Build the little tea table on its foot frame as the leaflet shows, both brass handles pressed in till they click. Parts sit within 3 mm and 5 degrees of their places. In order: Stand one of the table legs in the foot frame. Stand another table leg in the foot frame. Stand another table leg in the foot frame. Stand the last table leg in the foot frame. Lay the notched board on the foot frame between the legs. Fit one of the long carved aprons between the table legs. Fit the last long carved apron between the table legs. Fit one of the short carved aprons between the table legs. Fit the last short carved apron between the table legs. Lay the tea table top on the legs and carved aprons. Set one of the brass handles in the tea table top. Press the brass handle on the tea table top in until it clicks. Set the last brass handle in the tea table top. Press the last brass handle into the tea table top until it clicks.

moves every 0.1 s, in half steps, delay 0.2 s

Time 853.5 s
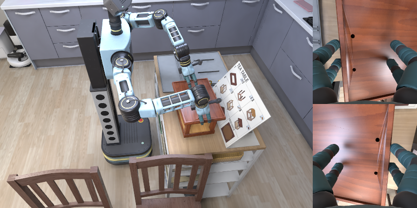C548 R560719432524593527517524404082t519450631i519548631m481549631r481451631e472678406 L551720488531593482515477404080t518549631i519453631m481452631r481549631e507662570

R499500496i500494501 L492500510i500505501m500534497
R500500494i500496501m500467497 L493500514i500502501m500531497
R500500494i500500501m500471497 L495498512i500499500m500527497
Ri500507499m500475497 L496498507i500492499m500522497
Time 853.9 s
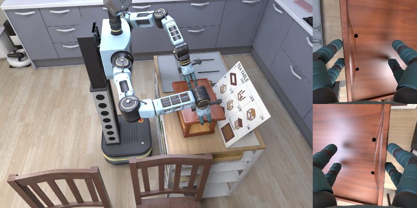C548 R560719430523593528517525405079t519448631i519543632m481542632r481448631e472678406 L550720490531593481515476404078t518551631i519457632m481458632r481551631e507662572

Ri500509499m500480498 Li500491499m500518498
Ri500508498m500484498 Lm500514499
Rm500488499 Lm500510499
Rm500491499 Lm500507500
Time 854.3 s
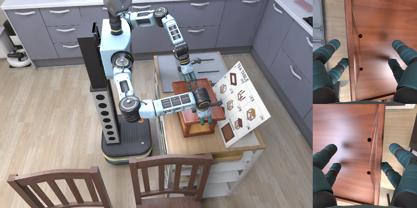C548 R561720429523593529517525405084t519448631i519548632m481537633r481448631e472678406 L550720492532593481515475404084t518551631i519451632m481464632r481551631e508661575

Rm500494499 Lm500504500
R497494505i500501500m500496499 L496494501m500502500
R498488501m500498500 L495488505m500499500
R492476494m500501500 L494480518498498501500m500497500
R482462486502504501500m500503500 L491468536m500495500e499476529
